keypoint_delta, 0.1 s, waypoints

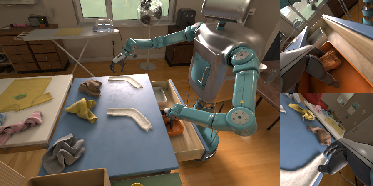R -166 585 998, -8 100 -3, -94 -9 -32, 45, tips 15 17 124, 21 77 125, 4 77 125. L 191 757 645, 0 100 0, 26 0 -96, 92, tips 15 7 125, 21 -100 125, 4 -100 125. Base. Camera 785, 0 63 78, 100 -1 0

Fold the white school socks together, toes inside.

R500500500496500498504501501t500500500i500500499m500500500 L501487506501501495501501504t500500500i500500500m500500500 B500500500
